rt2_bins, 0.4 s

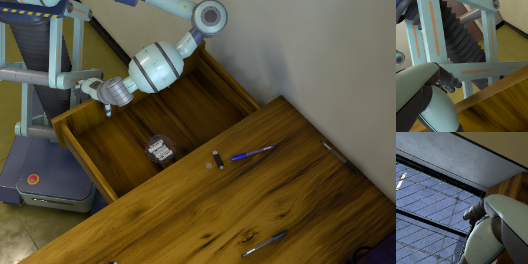R 441 -83 1128, 10 98 17, 99 -8 -14, 96, tips 15 -12 123, 21 106 124, 4 106 125, -13 107 122. L 218 239 771, -3 -17 -98, 57 81 -16, 96, tips 15 12 123, 21 -106 124, 4 -106 125, -13 -107 122. Camera 1054 609 1986, -54 -2 -84, -13 99 5

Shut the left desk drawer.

0 128 128 128 128 128 128 0 128 128 128 128 128 128 128 128 128 128 128 128 128 128 108 123 129 126 0 128 128 128 128 128 128 128 128 128 128 128 128
